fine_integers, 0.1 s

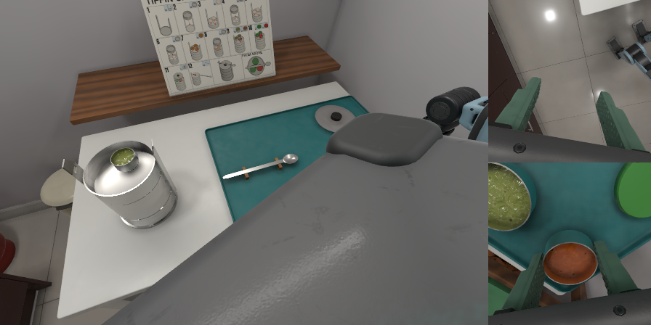R 146 -683 38, -10 -8 -99, 64 -77 0, 53. L 368 338 318, -1 0 -100, -74 -67 0, 62. Base. Head -39 54. Camera 159 -46 568, 46 -37 -81, -63 -78 0
14570,-68312,3767,29057,10567,-1902,5331,36800,33835,31778,28730,-12690,-89,6249,0,0,0,-6800,9434

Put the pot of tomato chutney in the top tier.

15596,-66569,7168,29069,10560,-1913,4978,36790,33880,31785,28728,-12687,-80,6249,-6,-24,-4,-6794,9434
